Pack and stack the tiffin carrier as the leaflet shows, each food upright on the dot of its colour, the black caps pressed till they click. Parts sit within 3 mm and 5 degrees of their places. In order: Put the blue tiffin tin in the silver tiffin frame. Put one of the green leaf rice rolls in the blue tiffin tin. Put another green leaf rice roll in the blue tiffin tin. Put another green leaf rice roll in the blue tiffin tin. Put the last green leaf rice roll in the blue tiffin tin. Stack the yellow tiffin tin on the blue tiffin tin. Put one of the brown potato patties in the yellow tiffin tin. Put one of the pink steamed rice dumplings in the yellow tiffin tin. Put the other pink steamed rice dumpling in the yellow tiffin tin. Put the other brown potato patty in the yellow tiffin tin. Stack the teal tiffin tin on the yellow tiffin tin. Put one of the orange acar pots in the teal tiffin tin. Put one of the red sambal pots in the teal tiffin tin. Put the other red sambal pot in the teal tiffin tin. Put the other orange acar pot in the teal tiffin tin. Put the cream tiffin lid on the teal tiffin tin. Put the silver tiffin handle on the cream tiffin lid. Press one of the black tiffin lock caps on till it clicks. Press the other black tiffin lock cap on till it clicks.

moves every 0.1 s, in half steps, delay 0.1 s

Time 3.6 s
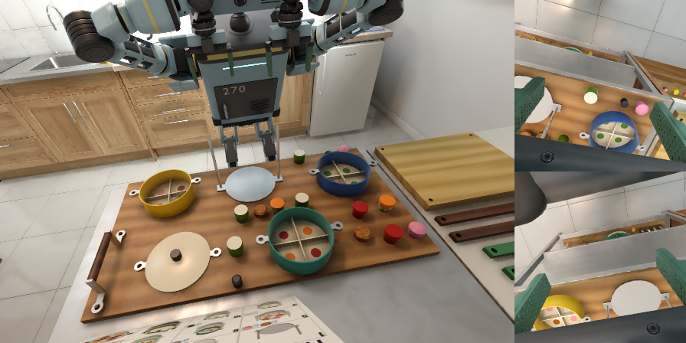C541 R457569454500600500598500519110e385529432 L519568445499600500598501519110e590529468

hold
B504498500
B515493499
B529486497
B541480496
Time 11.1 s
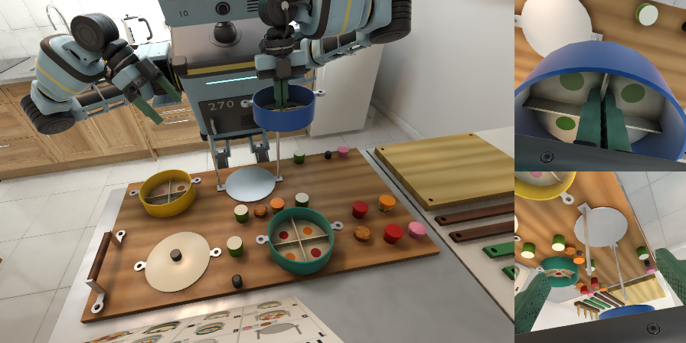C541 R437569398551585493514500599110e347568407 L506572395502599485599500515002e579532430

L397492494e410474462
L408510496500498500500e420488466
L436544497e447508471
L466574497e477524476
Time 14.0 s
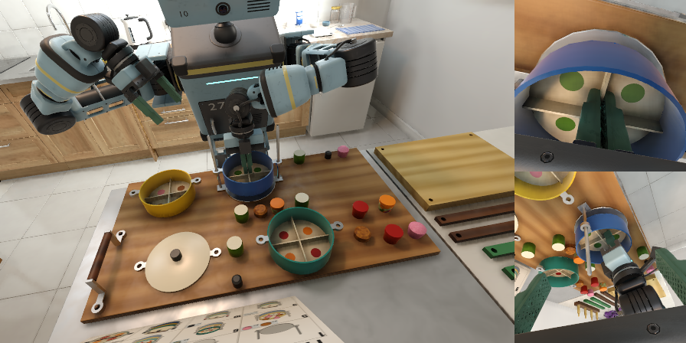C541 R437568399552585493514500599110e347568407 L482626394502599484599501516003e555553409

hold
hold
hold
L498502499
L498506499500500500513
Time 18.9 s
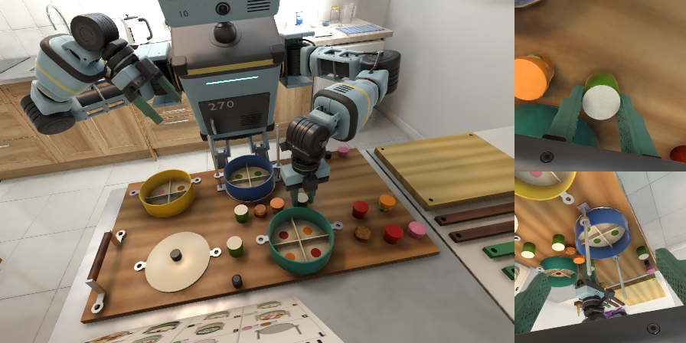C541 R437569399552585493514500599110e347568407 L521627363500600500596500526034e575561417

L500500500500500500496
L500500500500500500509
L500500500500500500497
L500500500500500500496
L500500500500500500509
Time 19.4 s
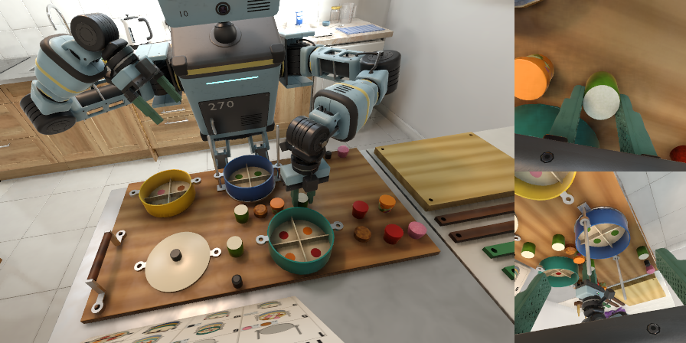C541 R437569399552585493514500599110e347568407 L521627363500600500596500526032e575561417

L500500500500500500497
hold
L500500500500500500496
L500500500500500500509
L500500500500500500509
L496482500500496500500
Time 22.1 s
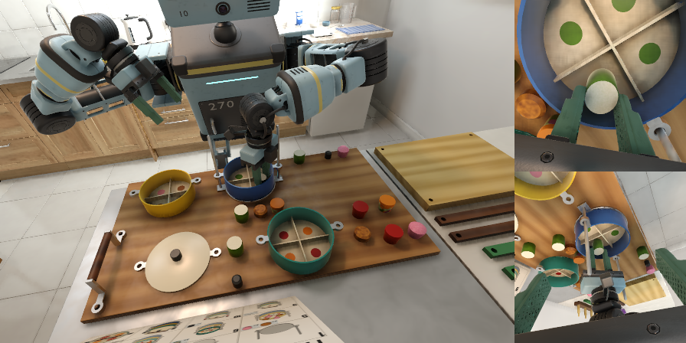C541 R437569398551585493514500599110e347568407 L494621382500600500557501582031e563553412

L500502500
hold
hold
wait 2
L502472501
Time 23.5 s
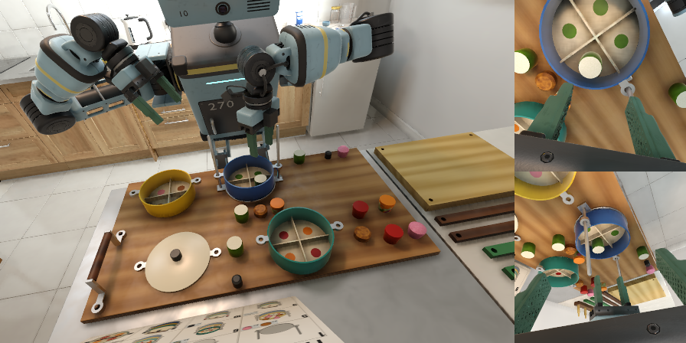C541 R437568398552585493514500599110e347568407 L496595390500600499566501575056e569539419

L528518594502532501500e547506527
L531530589502532501500
L537538583501534498500
L553548566501534498500
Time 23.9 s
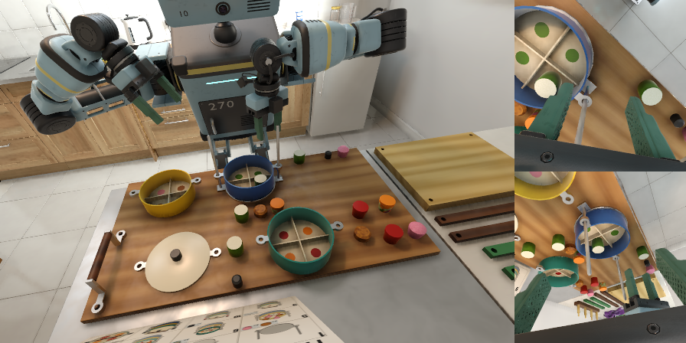C541 R437569399552585493514500599110e347568407 L501598408499600499580501560056e577540424

L565554546502532501500
L572556522502532501500
L573554501500530500500e561546550
L564544489501522498500e549536545
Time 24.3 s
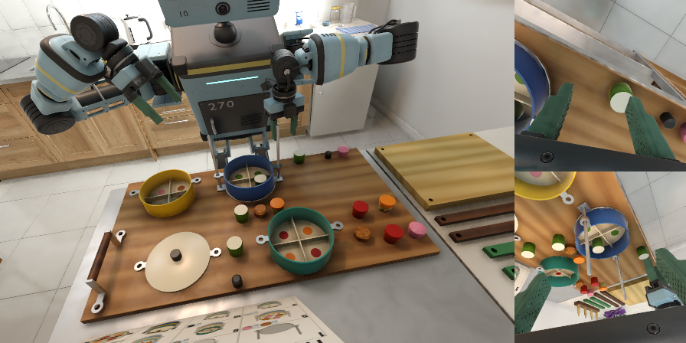C541 R437568399552585493514500599110e347568407 L516611418499600500594501535056e593552435

L550534484501514498500e532524535
L526518488
L508506495500502500500
hold
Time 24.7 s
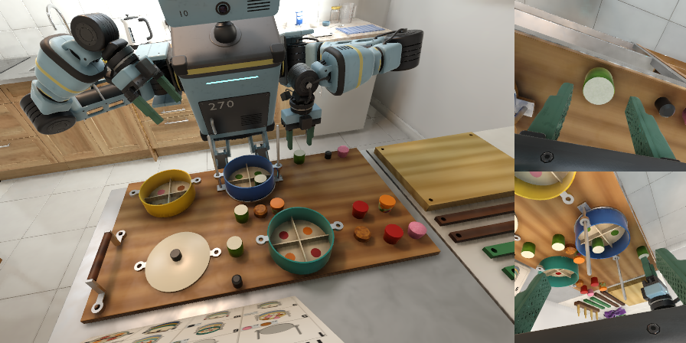C541 R437569399552585493514500599110e347568407 L525617416499600500597501526056e598555440

hold
L497520501500500500497
L497542501498500499496
L497548501
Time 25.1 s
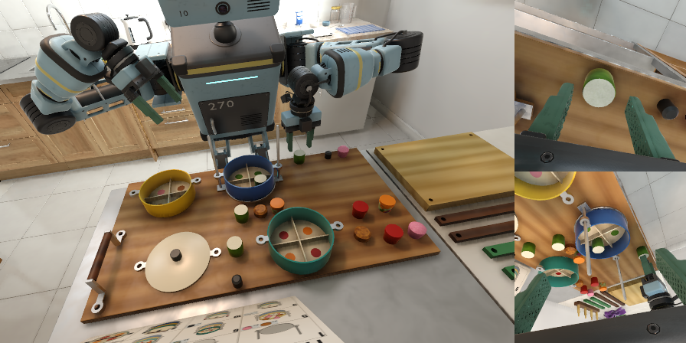C541 R437569399552585493514500599110e347568407 L525622416500600500597500526052e598557439

L498542499500500500497
L500524500
L500508500500500500497
hold
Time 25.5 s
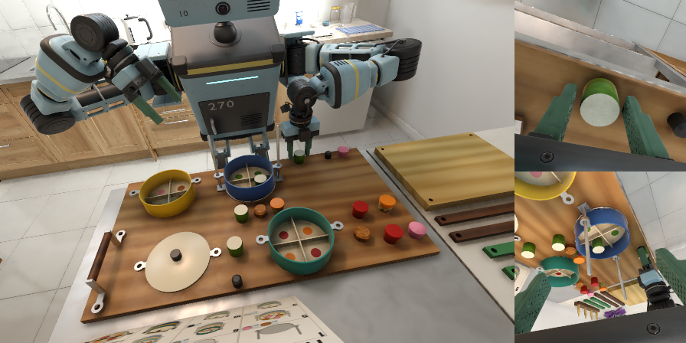C541 R437569398552585493514500599110e347568407 L525627416500600500597500526046e597561438

L500500500500500500497
hold
L500500500500500500497
hold
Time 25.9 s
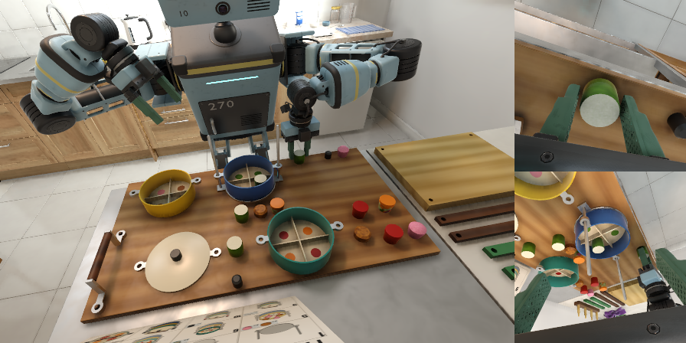C541 R437568399552585493514500599110e347568407 L525627416500600500597500526040e597561438

L500500500500500500497
hold
L500500500500500500497
hold
hold
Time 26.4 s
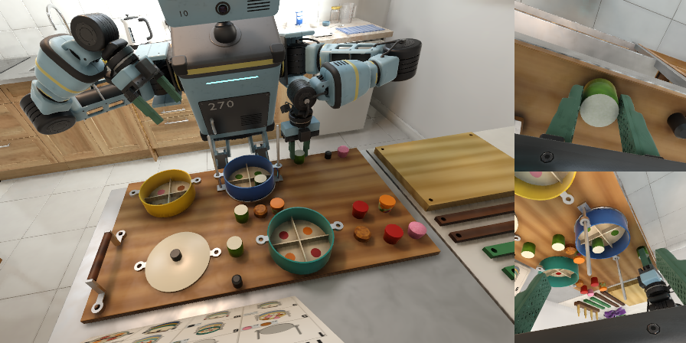C541 R437569399552585493514500599110e347568407 L525627416500600500597500526035e597561438

hold
L500500500500500500497
L500500500500500500496
L500500500500500500509
L500500500500500500497
L500500500500500500496
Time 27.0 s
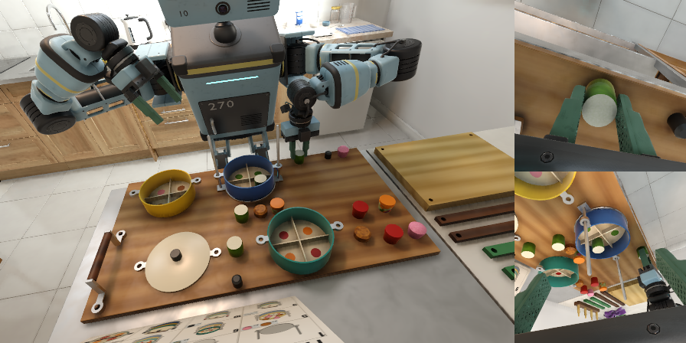C541 R437569399552585493514500599110e347568407 L525627416500600500597500526032e597561438

L500500500500500500509
L500500500500500500497
hold
hold
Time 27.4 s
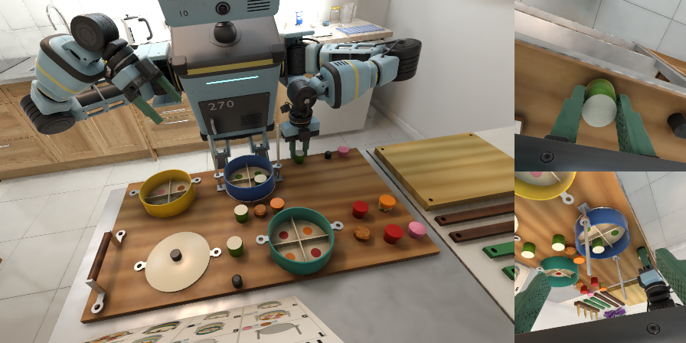C541 R437569399552585493514500599110e347568407 L525627416500600500597500526031e597561438

L497472501500500500496
L493442500500504500509
L477426499500516500509e483456489
L457422497500528500500e469450474
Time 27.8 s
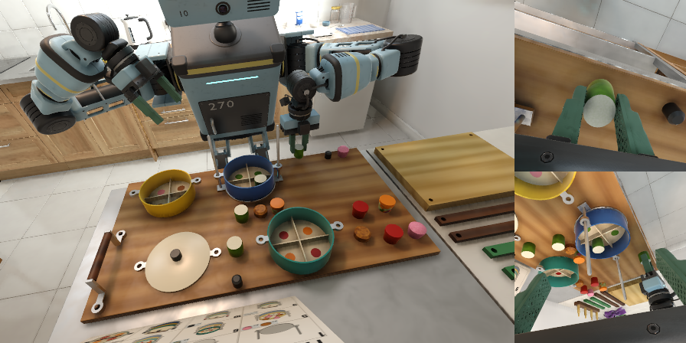C541 R437568399552585493514500599110e347568407 L522617416500600500598500521029e596555437

L437432491500540500509e448452455
L423448487500550500500
L421458476500554500500
L424462463500554500500
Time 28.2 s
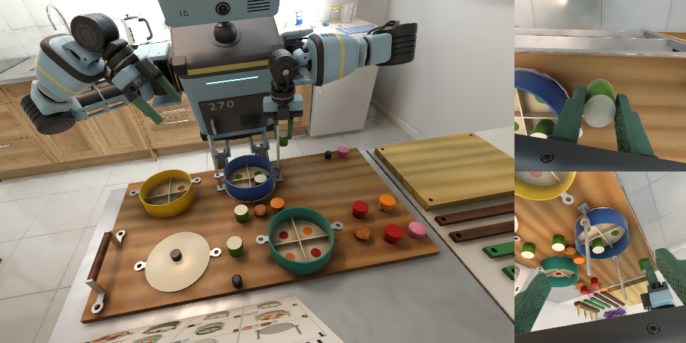C541 R437569399551585493514500599110e347568407 L507605412500600499599500486030e583547426

L428466452500554500500
L436476448500552500500
L447500452500546500500
L460526463499536502500e462518474
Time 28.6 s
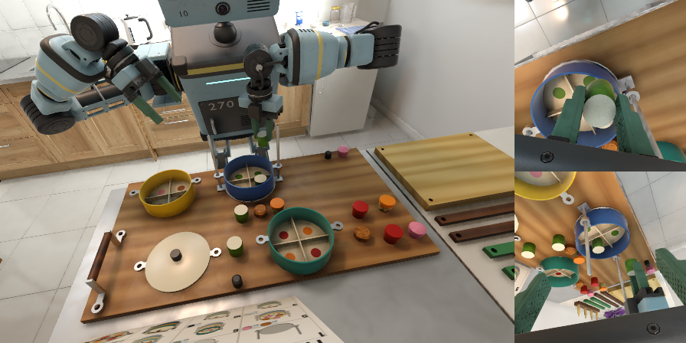C541 R437569398551585493514500599110e347568407 L493600402500600500587500450030e568547416

L477544476499522502500e477518483
L490548489e490522489
L498532496
L500514500500500500500
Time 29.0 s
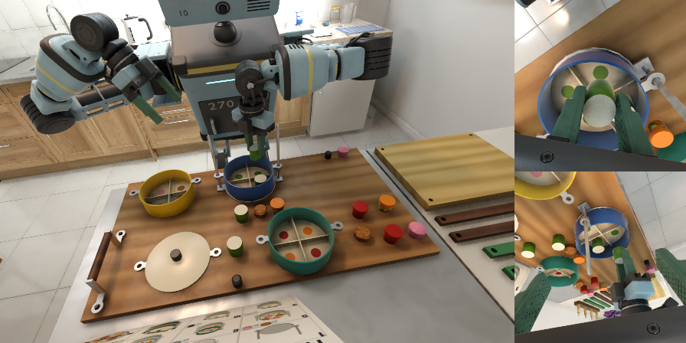C541 R437568399552585493514500599110e347568407 L490608399500600500581500442030e565550413

hold
hold
L502516501
L504536500
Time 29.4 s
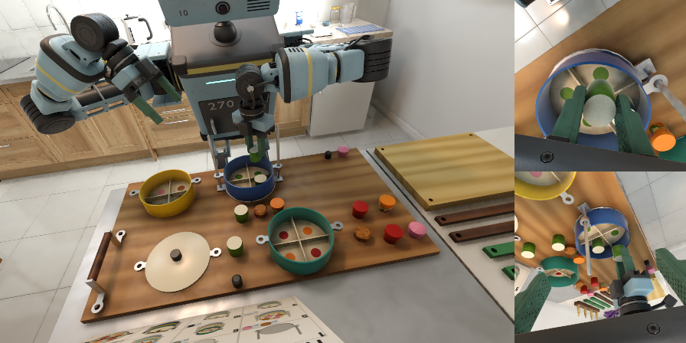C541 R437568399552585493514500599110e347568407 L490611399500600500581500441030e565552413

L503550499
L501554498
L500546500
L500534500
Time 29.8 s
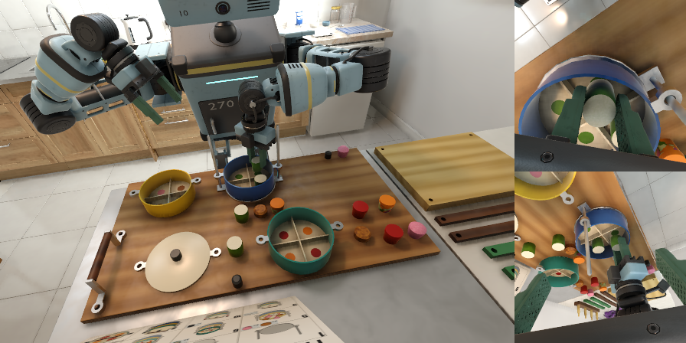C541 R437569398552585493514500599110e347568407 L490620399500600500581500441030e566557412

L500522500
L500510500500500500512
L500504500
hold
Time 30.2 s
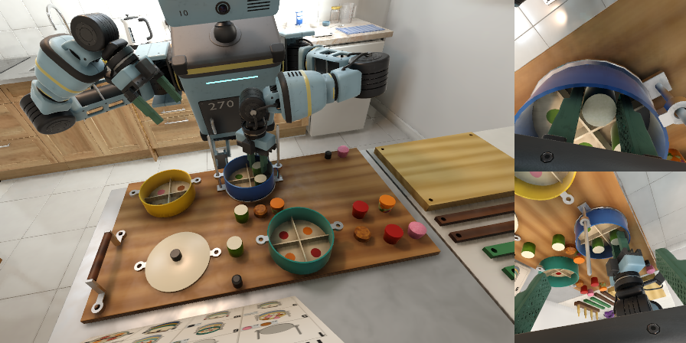C541 R437568399552585493514500599110e347568407 L491624399500600500581500441041e566560412

L500500500
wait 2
L500468500
L499438497500500500514e503460507
L495432485
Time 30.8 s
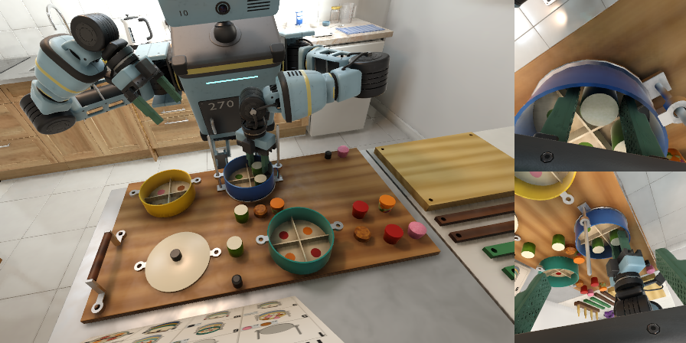C541 R437569398552585493514500599110e347568407 L490622399500600500581500441042e566559412

L490446467
L481464436500500500500
L473482407
L469494395
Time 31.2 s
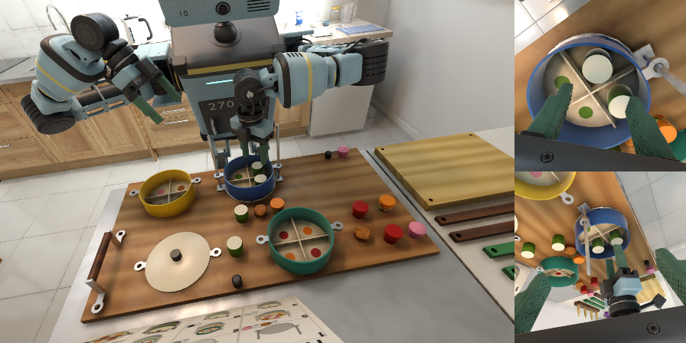C541 R437568399551585493514500599110e347568407 L488610391500600500581500441056e562553411

L469504393e436508478
L470512394499498502500e428510478
L472520399
L477532421
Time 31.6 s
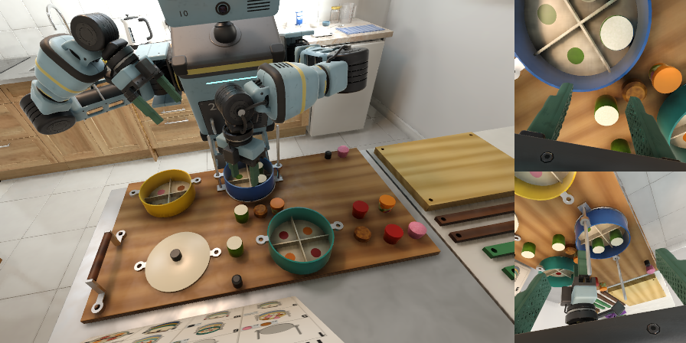C541 R437568399551585493514500599110e347568407 L481610365499600500582501442056e544556406

L485538445
L492526471
L498510492
hold
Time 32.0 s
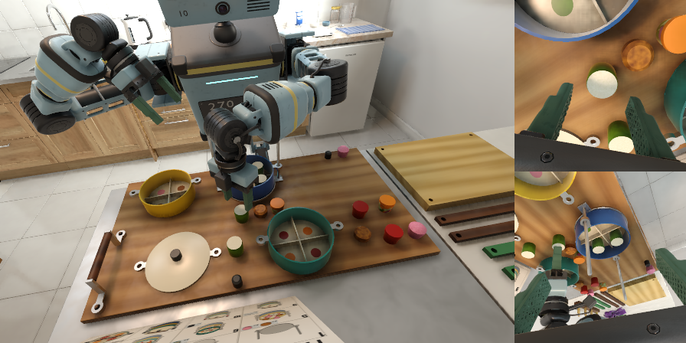C541 R437569398551585493514500599110e347568407 L479616355499600500582501442056e538560404

hold
L501524498500498500497
L502548497501498498496
L501554498
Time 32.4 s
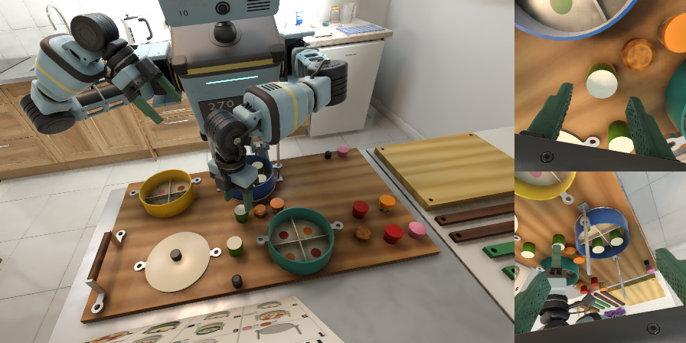C541 R437568399552585493514500599110e347568407 L479618355499600499582500443054e538561404

L500544500500500500497
L500526500
L500510500500500500497
hold
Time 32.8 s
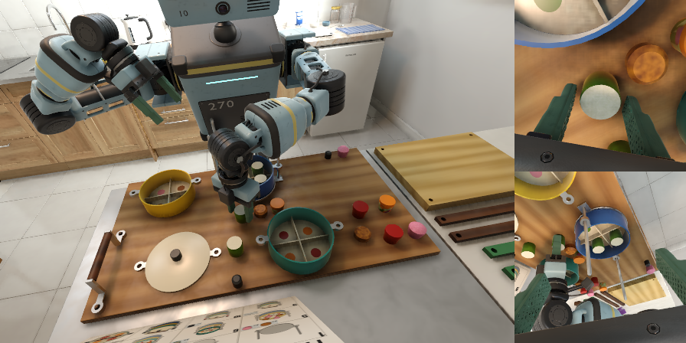C541 R437569399552585493514500599110e347568407 L479628355500600500582500443046e538566404

L500500500500500500497
hold
L500498500500500500497
hold
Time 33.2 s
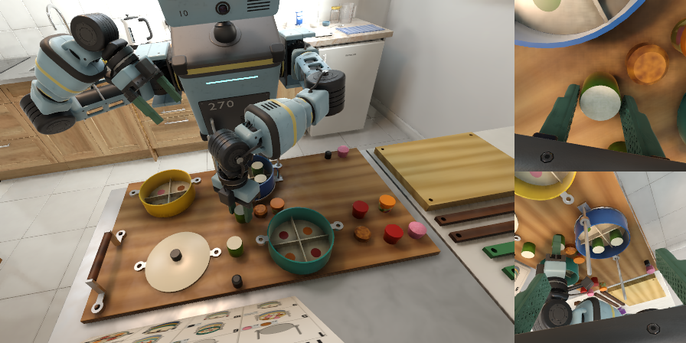C541 R437568399552585493514500599110e347568407 L479628355500600500582500443040e538566404

L500500500500500500497
hold
L500500500500500500497
hold
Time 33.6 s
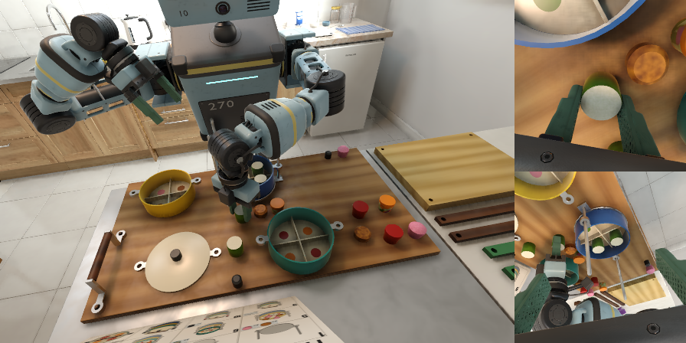C541 R437569399552585493514500599110e347568407 L479628355500600500582500443036e538566404

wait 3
L500500500500500500497
L500500500500500500496
L500500500500500500509
L500500500500500500497
L500500500500500500509
L500500500500500500509
hold
hold
L501474503e503478502
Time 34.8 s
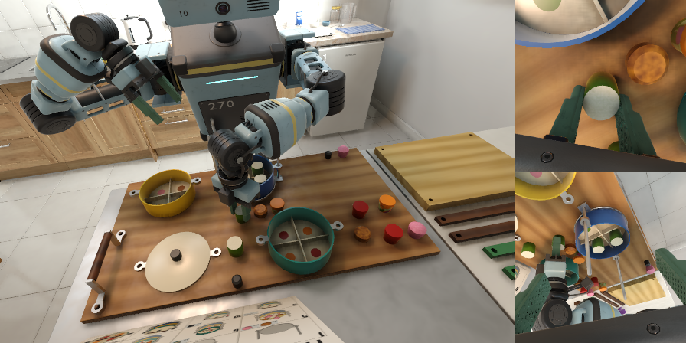C541 R437568399552585493514500599110e347568407 L479628355500600500582500443032e538566404

L499446509e507460504
L497428524
L495426542500500500500
L495434561
